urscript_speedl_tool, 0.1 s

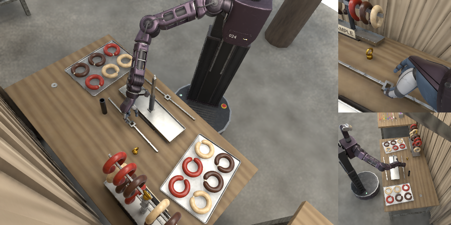R -60 1090 586, 28 91 -29, -73 0 -68, 31, tips 13 9 104, 13 69 105, 6 37 62, -8 34 55, -18 33 50. Base. Camera 1158, 10 86 50, 99 -12 0

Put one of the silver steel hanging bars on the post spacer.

speedl(in_tool([-0.045, -0.002, 0.103, 0.00, 0.00, 0.00]), a=5)
rq_move(157)
set_thumb([0.000, 0.000, 0.000])
set_index([0.000, 0.000, 0.000])
set_middle([0.000, 0.000, 0.000])
set_ring([0.000, 0.000, 0.000])
set_little([0.000, 0.000, 0.000])
set_base([0.000, 0.000, 0.00])
